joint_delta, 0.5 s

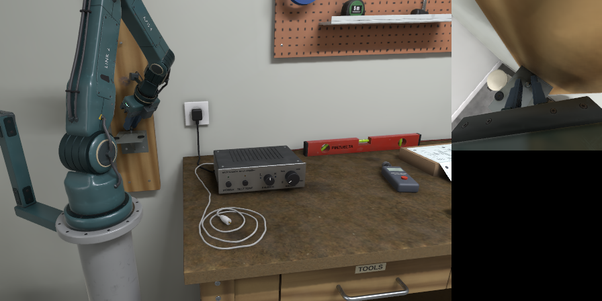R joints -7 16 129 -41 19 -58, 332 220 1009, 6 64 -77, 100 -10 0, 19. Camera -396 -538 1271, 82 46 -34, 48 -88 -3

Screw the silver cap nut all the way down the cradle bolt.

R482478534539441556489
